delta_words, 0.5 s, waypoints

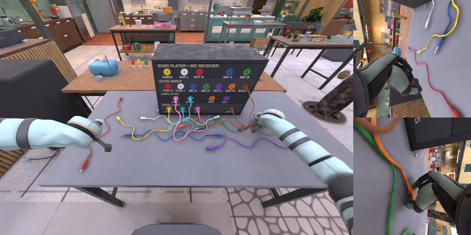R 487 518 459, 53 85 6, -3 -5 100, 3, tips 15 27 90, 16 48 92, 6 37 54. L -333 403 299, -52 85 6, -4 5 -100, 14, tips 14 -21 90, 14 -58 92, 6 -36 63. Base. Head 0 35. Camera 521, 0 71 70, 100 0 0

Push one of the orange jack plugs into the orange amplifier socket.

R right 9 up 31 near 19 cw 1 close 3t502518489i504482487m500500499 L right 0 close 1t500500500m500500500 B500500500 E499500
